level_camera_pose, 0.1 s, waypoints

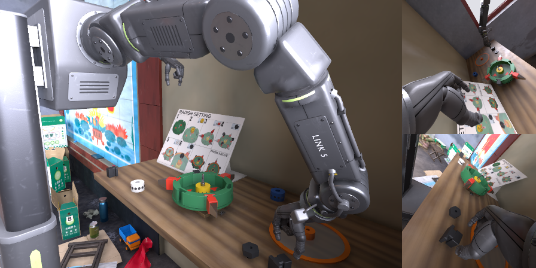R 189 334 445, 0 100 0, -33 0 94, 30, tips 13 10 104, 13 68 105, 5 37 63, -9 34 55, -18 33 50. L -114 7 1029, 0 100 0, -83 0 56, 33, tips 12 -7 104, 12 -70 105, 5 -36 62, -8 -34 55, -18 -33 50. Base. Camera 407, 0 21 98, 100 -2 0
R547584361500600500467500594030t500500500i500500500m500500500r500500500l500500500 L471502507500600500417500556033t500500500i500500500m500500500r500500500l500500500 B500500500

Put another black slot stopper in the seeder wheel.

R547586361500600500466500594031t500499500m500501499l500500499 L471502507500600500418500557032i500501500m500500499
